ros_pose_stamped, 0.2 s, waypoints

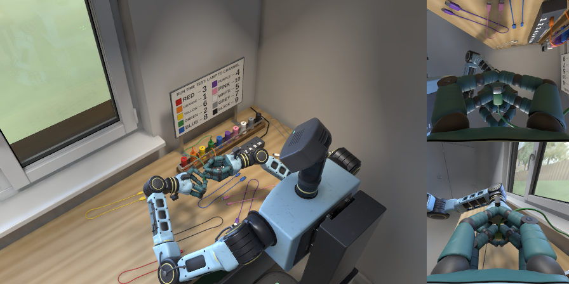R 421 90 264, 27 96 7, 96 -27 6, 0, tips 18 -5 131, 19 6 132, -19 10 131, -19 -7 131. L 429 95 199, -21 -90 -38, 96 -26 9, 0, tips 19 7 108, 19 -7 108, -19 -15 109, -19 14 109. Base. Camera -286 624 1294, 56 -44 -70, -64 -77 -2
right_pose: {position: {x: 0.4213, y: 0.0904, z: 0.2640}, orientation: {x: -0.529, y: -0.429, z: -0.596, w: 0.425}}
right_gripper: {position: 0.0000}
right_thumb: {thumb_x: 0.0182, thumb_y: -0.0050, thumb_z: 0.1314}
right_index: {index_x: 0.0186, index_y: 0.0061, index_z: 0.1321}
right_middle: {middle_x: -0.0186, middle_y: 0.0096, middle_z: 0.1309}
right_ring: {ring_x: -0.0186, ring_y: -0.0070, ring_z: 0.1310}
left_pose: {position: {x: 0.4285, y: 0.0950, z: 0.1992}, orientation: {x: 0.674, y: 0.485, z: -0.420, w: 0.365}}
left_gripper: {position: 0.0000}
left_thumb: {thumb_x: 0.0186, thumb_y: 0.0073, thumb_z: 0.1081}
left_index: {index_x: 0.0186, index_y: -0.0067, index_z: 0.1082}
left_middle: {middle_x: -0.0186, middle_y: -0.0146, middle_z: 0.1087}
left_ring: {ring_x: -0.0186, ring_y: 0.0140, ring_z: 0.1090}
base: {forward: 0.0000, left: 0.0000, turn_left: 0.000}

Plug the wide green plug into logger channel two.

right_pose: {position: {x: 0.4213, y: 0.0904, z: 0.2639}, orientation: {x: -0.529, y: -0.430, z: -0.596, w: 0.425}}
right_gripper: {position: 0.0004}
right_thumb: {thumb_x: 0.0182, thumb_y: 0.0078, thumb_z: 0.1248}
right_index: {index_x: 0.0186, index_y: -0.0137, index_z: 0.1217}
right_middle: {middle_x: -0.0186, middle_y: -0.0080, middle_z: 0.1229}
right_ring: {ring_x: -0.0186, ring_y: 0.0108, ring_z: 0.1221}
left_pose: {position: {x: 0.4286, y: 0.0949, z: 0.1992}, orientation: {x: 0.674, y: 0.485, z: -0.421, w: 0.366}}
left_gripper: {position: 0.0034}
left_thumb: {thumb_x: 0.0186, thumb_y: 0.0118, thumb_z: 0.1086}
left_index: {index_x: 0.0186, index_y: -0.0122, index_z: 0.1087}
left_middle: {middle_x: -0.0186, middle_y: -0.0152, middle_z: 0.1082}
left_ring: {ring_x: -0.0186, ring_y: 0.0145, ring_z: 0.1085}
base: {forward: 0.0001, left: 0.0001, turn_left: 0.000}
